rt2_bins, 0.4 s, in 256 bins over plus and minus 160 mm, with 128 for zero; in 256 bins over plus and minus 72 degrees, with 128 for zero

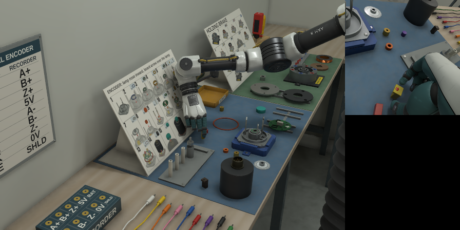R 362 -513 30, -16 6 -99, 39 92 0, 18, tips 15 24 124, 15 70 125, 6 43 74, -10 40 66, -21 39 59. Base. Camera 1152 590 797, -46 -76 -46, -86 52 0

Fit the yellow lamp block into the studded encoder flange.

0 128 128 128 128 128 128 248 128 136 127 129 121 127 128 128 128 128 128 128 128 128 128 128 128 128
